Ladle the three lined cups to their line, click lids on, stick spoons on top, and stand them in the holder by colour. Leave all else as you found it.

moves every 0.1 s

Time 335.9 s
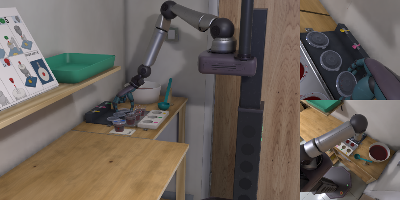C515 R467654771500600500401500486064t515507624i523587626m506586625r490540566l478539560e529522790

Rt500504500i500496500m500495500
Rt500499500i500496500m501500500
Rt500502500i500501500m500499500
Rt500508500i500499500m500497499r500500498l501500498
R501498500r500500497
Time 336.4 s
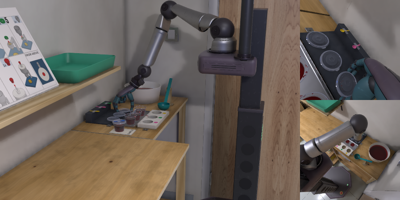C515 R467654771500600500401500486062t515508624i524585626m506584625r490540566l479539559e529522790

R501495500i500497500m500496500r500500497l501500497
R501489499m500495500r500500497
R502482499r500500497l500500498
R505476498r500500497l500500498
R511474495500501500500r500500497l500500498
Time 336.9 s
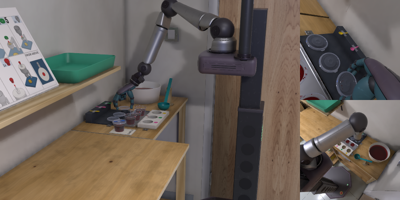C515 R467650771500600500401500486061t515509625i524585626m506584626r490540561l479539556e530518789

R521477491
R531482486500502500500r500501498l500501498
R539488483500502500500
R543492481500502500500
R542496482500502500500i499497500m500496499r499501499l500501499
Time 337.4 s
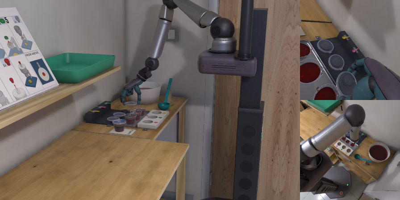C515 R479643765500600500401500489061t515509625i524585626m506584626r490541558l479540553e531508785

R536498484500502500500
R527500489
R517501492
R509502496
hold
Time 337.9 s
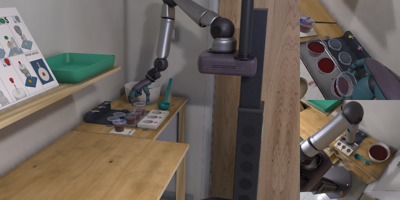C515 R489643761500600500400500490061t515509625i523585626m506583625r490541558l478541553e531506783

hold
hold
hold
R502501500
R502504500
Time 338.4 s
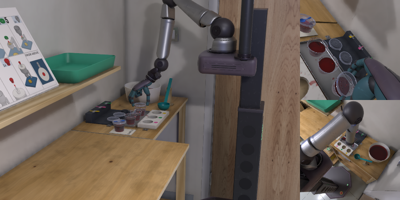C515 R489643761500600500400500490061t515509625i523585626m506583625r490541558l478541553e530507783

R502507500
R502509500
R502508500
R501506500500501500500
R501503500
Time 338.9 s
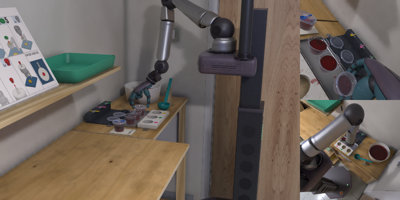C515 R490646761500600500400500491061t515509625i523585626m506583625r490541558l478541553e529509784

hold
hold
hold
Rt500504500i500499500m500498500
Rt500499500i500499500m500499500
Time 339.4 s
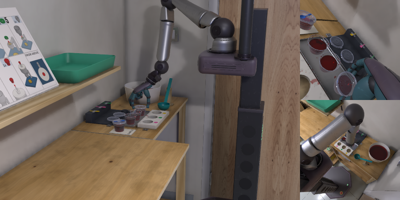C515 R490647761500600500400500491061t515509625i523585626m506584625r490541558l478541553e529510784

Rt500498500i500502500m500502500
Rt500496500i500504500m500504500
Rt500496500i500505500m500505500
Rt500497500i500503500m500505500r500500501l500500501
Rr500500502
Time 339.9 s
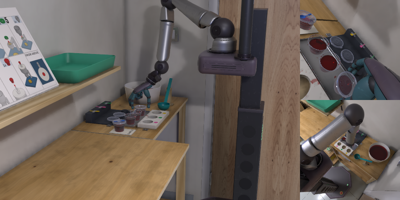C515 R490647761500600500400500491070t515504625i523589626m506589625r490541558l478541553e529510784

Ri500501500r500499506l501497503
R501498500l501498504
R501495500l500499503
R498490499r500500502l500500502
R493484497r500500502l500500502
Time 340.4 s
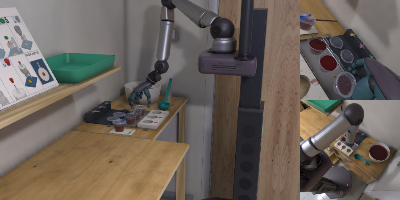C515 R490646761500600500400500491072t515503625i523590626m506590625r490540564l478539557e529509784

R482482494r500500502
R471481490l501500502
R460485486500499500500
R453490484500498500500
R450496483500497500500
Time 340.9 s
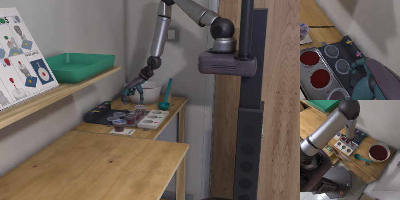C515 R478640757500600500400500490072t515503625i523590626m506590625r490540566l479539559e527504777

R452500484500497500500
R459502486500497500500
R470503489
R481502493500498501500
hold
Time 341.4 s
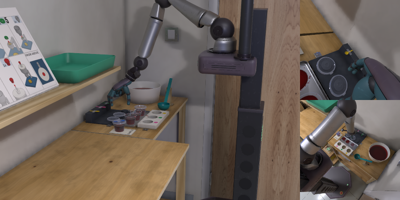C515 R462640752501600500401501487072t515503625i523590626m506590625r490540566l479539559e521507771

hold
hold
hold
R501503501
R501508501
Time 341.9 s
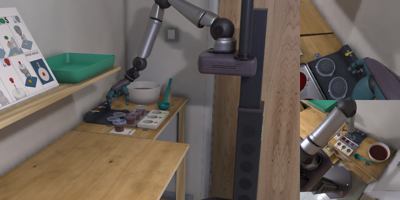C515 R461641751500600500401500486072t515503625i523590626m506590625r490540566l479539559e520508771

R500516501501501500500
R500522501
R500526500
R501525500
R501521500
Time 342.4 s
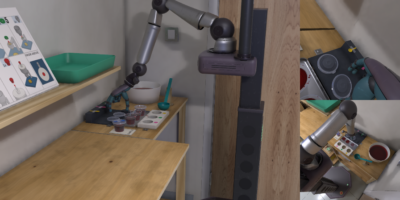C515 R461649752500600501401500487072t515503625i523590626m506590625r490540566l479539559e517515771

R502517500
R501511500
R501507500
hold
R501501500
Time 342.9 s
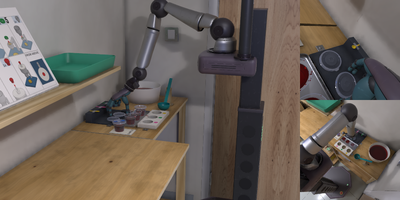C515 R461654752500600501401500487072t515503625i523590626m506590625r490540566l479539559e516519771

hold
hold
Rt500504500i500497500m500495500
hold
Rt500504500i500497500m500495500
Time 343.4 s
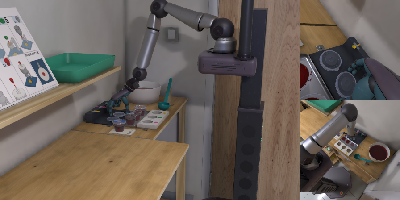C515 R461654752500600501401500487067t515506625i523588626m506587625r490540566l479539559e516520771

Rt500504500i500496500m500495500
Rt500504500m500495500
Rt500499500i500496500m500499500
Rt500501500i500501500m500499500
Rt500506500i500499500m500498500r500500499l500500499
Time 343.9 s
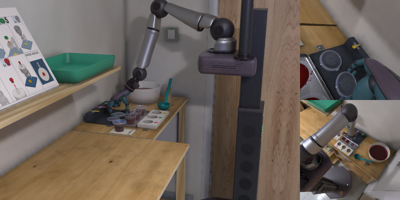C515 R461654752500600501401500487063t515506624i524585626m506584626r490540566l479539559e516520771

Rt501509500m500497499r500500497l500500497
Ri500497500m500496499
R501498500t500507500m500495499r500500497
R501495500i500496500r500500497l501501498
R501489500l501501498
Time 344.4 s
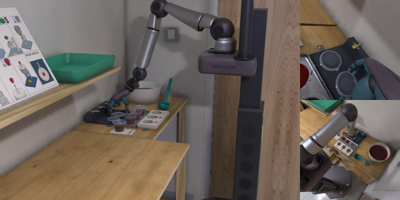C515 R461654752500600501401500487061t515509625i524585626m506583625r490540563l479539557e516519771

R502482500r500500497l501501498
R506476498499500500500i499497500r500501497l500500498
R512475495
R522477491499501500500l500501498e510477499
R531483487
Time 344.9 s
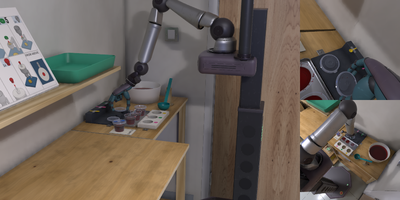C515 R464646750500600500401500487061t515508625i523585626m506583625r490541559l478540553e518511770

R539488483500502500500r500501499
R544493481500502500500
R542496482500502500500
R537499485500502500500
R527500489
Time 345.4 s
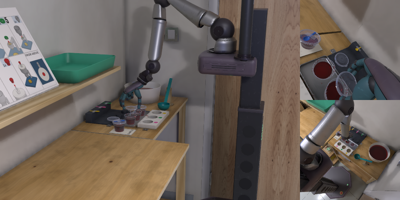C515 R479643744500600500401500490061t515508625i523585626m506583625r490542558l479541552e519506767

R518501493500501500500
hold
R505501499
hold
hold
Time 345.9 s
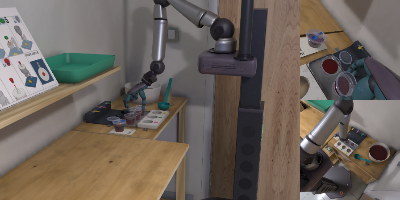C515 R484643742500600500400500491061t515508625i523585626m506583625r490542558l479541552e519506766

hold
R501501500
R501504500
R502506500
R502508500
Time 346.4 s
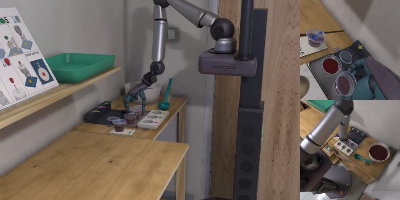C515 R484644742500600500400500491061t515508625i523585626m506583625r490542558l479541552e518507766

R502507500
R502506500
R501503501
hold
hold
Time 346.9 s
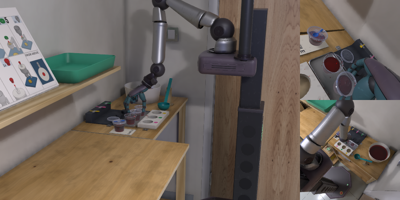C515 R484647742500600500400500491061t515508625i523585626m506583625r490542558l479541552e517509767

hold
hold
Rt499504500i500499500m500498500
Rt500501500i500499500m500499500
Rt500498500i500502500m500502500
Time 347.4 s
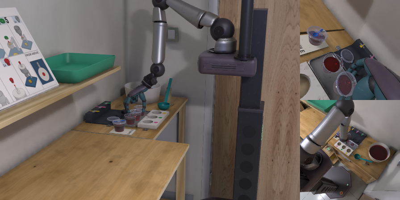C515 R484647742500600500400500491062t515508625i523585626m506584625r490542558l479541552e517509767

Rt500496500i500504500m500504500
Rt500496500i500505500m500505500
Ri500503500m500505500r500500501l500500501
Rr500500502l500498503
Rr500497504l501497503
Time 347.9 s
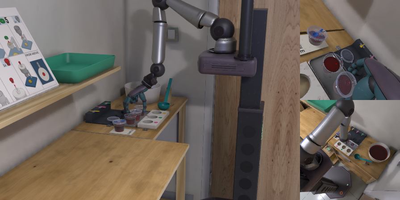C515 R484647742500600500400500491071t515504625i524590626m506590625r490542559l478541553e517509767

R501498500r500499506l501498503
R501495500i500501500l501499503
R498490499l500500502
R493485497r500500502l500500502
R484482494r500500502
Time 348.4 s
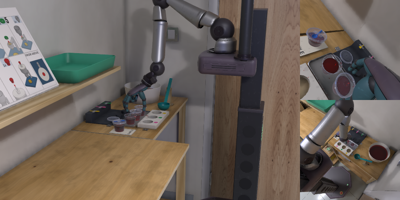C515 R483644742500600500400500491072t515503625i524590626m506590625r490540565l479538558e518507766

R472482490l500500501
R461485487l500500501
R452490484500499500500l500501501
R450495483500498500500
R451500483500497500500
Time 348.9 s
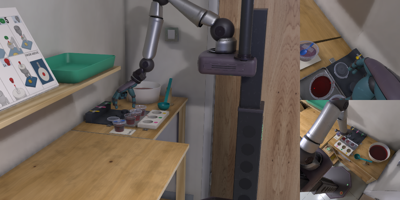C515 R468640737500600500401500490072t515503625i524590626m506590625r490540566l479539559e516504758

R458502486
R469503490500498500500
R480502493
hold
hold
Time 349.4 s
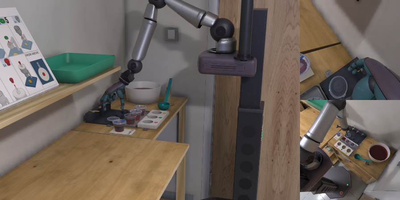C515 R456641733501600500401501487072t515503625i524590626m506590625r490540566l479539559e513507753

hold
hold
hold
hold
R501499501
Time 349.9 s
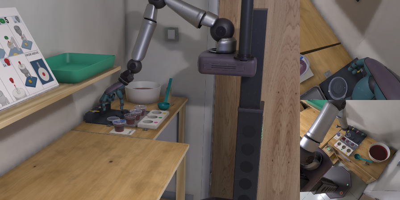C515 R455641732500600500401500487072t515503625i524590626m506590625r490540566l479539559e513507752

hold
R501499502
hold
hold
hold
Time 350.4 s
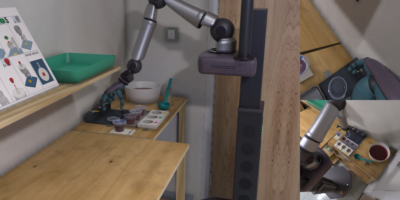C515 R455641733500600500401500487072t515503625i524590626m506590625r490540566l479539559e513507753

R501504500
R501509500
R502517499500499501500
R501522500
R501525500
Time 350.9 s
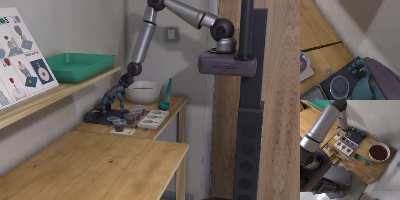C515 R455645732500600500401500487072t515503625i524590626m506590625r490540566l479539559e511511753

R501524500
R501521500
R501517500
R502512500
R501507501
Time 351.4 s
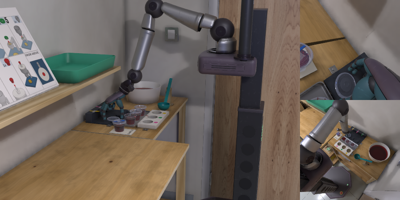C515 R455653732500600500401500486072t515503625i524590626m506590625r490540566l479539559e509519754

R501503501
hold
hold
Rt500505500i500497500m500495500
hold
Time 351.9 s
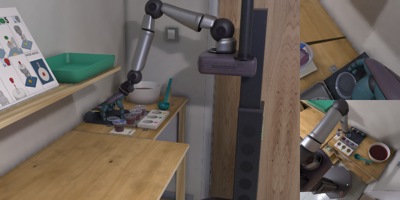C515 R455654732500600500401500486072t515503624i524590626m506589625r490540566l479539559e508519754

Ri500497500m500495500
Rt500505500i500497500m500495500
Rt500506500i500497500m500495500
Ri500497500m500495500
Rt499500500i500496500m500499500
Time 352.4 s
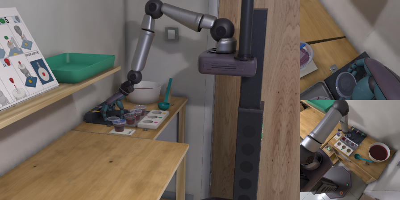C515 R455654733500600500401500486063t516506624i523585626m506582625r490540566l479539559e508520754

Ri500496500
Ri500496500
Rt500503501i500501500
Rt501508500i500499499m500497499r500500499l500500499
Rt501510500i500498499m500496499r500500497l501500497
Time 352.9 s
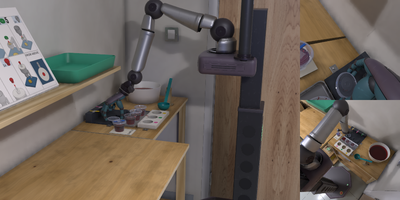C515 R455654732500600500401500486062t515506625i524583626m506582625r490540566l478539559e508520754

R501499500
R501496500i500496500r500500497
R501493500t500507500r500500497l500500498
R501486500l500500498
R503480500r500500497l500500498
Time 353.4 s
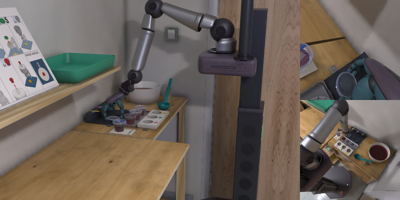C515 R456653732500600500401500486060t515507624i524582625m506582625r490540561l479539555e509518754

R508476499r500500497l500501498
R516476497500501499500
R525480493
R534484490500502500500i499497500r499501499l500501499
R541490487500502500500
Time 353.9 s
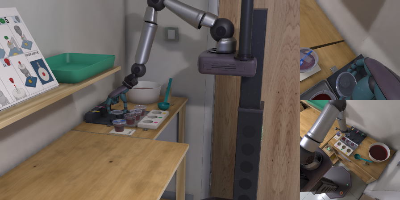C515 R462644731500600500401500488060t515507624i524582625m506582625r490540559l479541553e512509752

R544494487500503500500
R540497488r500501499e501493493
R533499491e500497495
R522500495500501500500e499500498
R513501497e499501498
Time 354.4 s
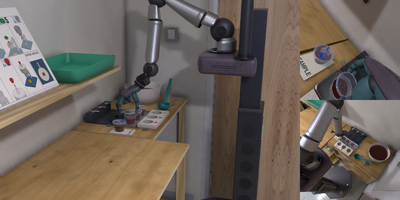C515 R476643726500600500400500490060t515507624i524583625m506582625r490542558l478541552e512506749

R507501499e499502499
Re500502501
R502500500
hold
hold
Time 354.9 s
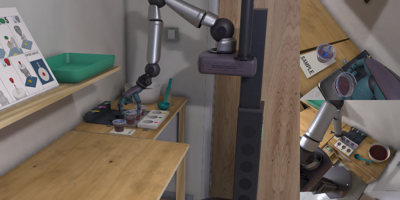C515 R477644726500600500400500491060t515507624i524583625m506582625r490542558l478541552e512506749

R501501500
R501503500
R500506500
R500508500
R500508500
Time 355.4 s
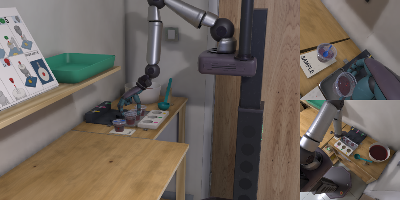C515 R477645726500600500400500491060t515507624i524583625m506582625r490542558l478541552e511508749

R501506500
hold
hold
hold
hold
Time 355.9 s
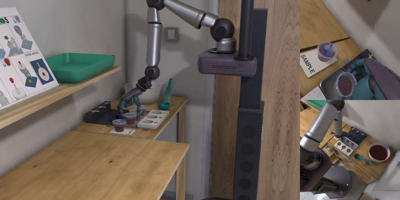C515 R477647725500600500400500491060t515507624i523583625m506582625r490542558l478541552e511509749

Rt500504500i500498500m500498500
Rt500501500i500499500m500499500
Rt500498500i500502500m500502500
Rt500496500i500504500m500504500
Rt500495500i500508500m500508500r500499502l500499501
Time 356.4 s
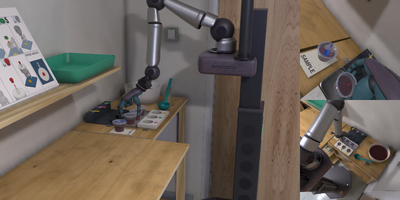C515 R477647725500600500400500491065t515505624i524585625m506584625r490542558l478541552e511509749

Ri500506500r500500503l500499504
R501499501t500499500r500499503
Rt500502500l500500503
R501498501t500502500r500500502
R501494501r500500502l500500502
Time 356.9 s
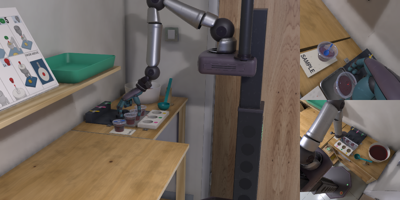C515 R477647725500600500400500491073t515503624i524590625m506590625r490541561l478540556e511509749

R501489501499501502500
R502484501498501505500r500500502
R503483502497501509500r500500502l501500501
R504484503495500514500r500500502
R506487503494500518500r500500502
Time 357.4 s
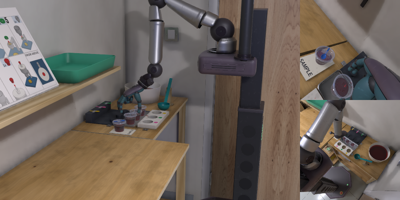C515 R477642726492600498401492492072t515503624i524590625m506590625r490541564l478540559e513507753

R506489503493501520500l500499501
R505490502493501519500r500499501
R505492502494501515500
R504494501495500510500l501500500
hold
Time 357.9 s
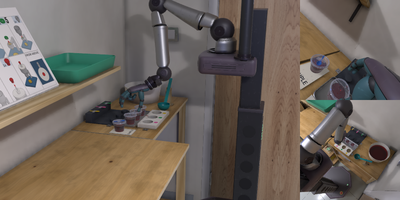C515 R478638726470595490405469494072t515503624i524590625m506590625r490540566l478539560e514515763

hold
hold
hold
hold
Rt513507501i501508499m500503500r500500501
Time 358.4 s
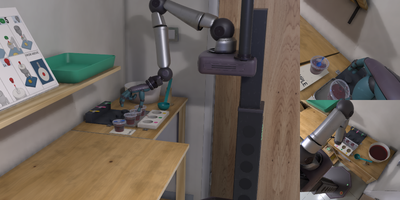C515 R478638726468594488406467494072t515503624i524590625m506590625r490540566l479539559e514516765

Rt542530496i501520495m500514500r500499512l500499503
Rt556556480i502537485m499535497r497522546l497505526
Rt542574461i502540477m499552483r493572550l489535544
Rt501576453i501527483m498543481r493603517l477572529
Rt484550467i501513489m499527481r495585487l480574503
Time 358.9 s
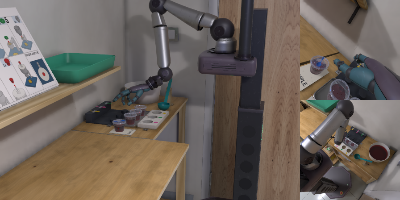C515 R478638726468594488406467494045t576579590i526635605m505642613r484603621l465569604e514516765

Rt483523485i500506494m499510491l492546487
Rt493503500i497495505m500498501r500509492l500511493
Rt497488508i491466522m499466519r501480514l501497502
Rt491474513i490434527m500415511r504431518l506468513
Rt480461509i494421516m501404475r507403485l515434497
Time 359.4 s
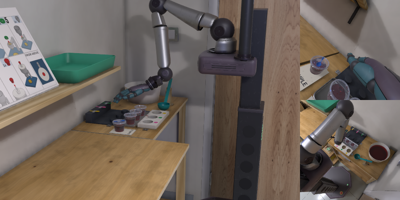C515 R478638726468594488406467494004t555591584i518608623m504613624r484618616l460607598e514516765

Rt468455497i500438501m502430451r506422451l518431468
Ri501472497r504464454l510456457
Rt484480495m501495482l505488472
Rt493492498r500499493l503500491
Rt497497498i500496499r500500495l501501496
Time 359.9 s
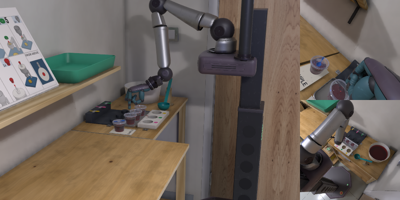C515 R478638726468594488406467494000t523546582i517552626m506544575r490540570l477538564e514516765

R500503501l501501496
R500508501
R500515501501500501500
R500520500
R501522500
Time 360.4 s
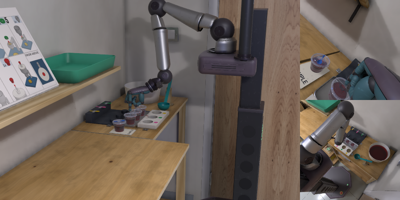C515 R478642726468594489406467494000t522545580i517548625m506544575r490540566l478539560e512520764

R501520500
R501517500
R501513500
Ri500501500
R502509500
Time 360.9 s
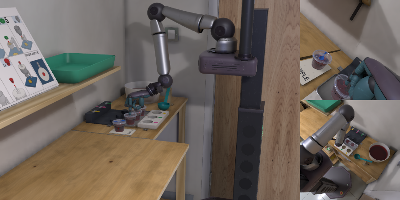C515 R478646726466593489406465494000t522544580i517547624m506544575r490540566l478539560e511525765

R501502500
R502493501i500502501
R505486508e508483508
R508481517i499503501
R513482530i500501500
